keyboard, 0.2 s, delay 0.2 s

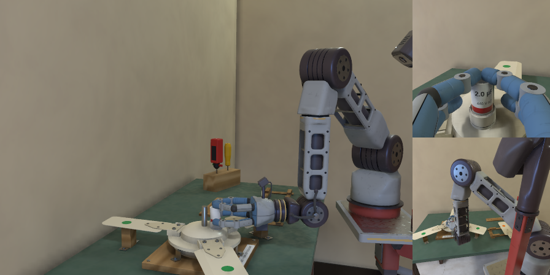R 30 335 1057, -100 0 -4, -4 2 100, 0, tips 19 -7 146, 18 8 146, -18 33 147, -18 -33 147. Base. Camera 1264, 0 13 99, 100 0 0

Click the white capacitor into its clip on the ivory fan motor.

> f5 index 0 -3 -2
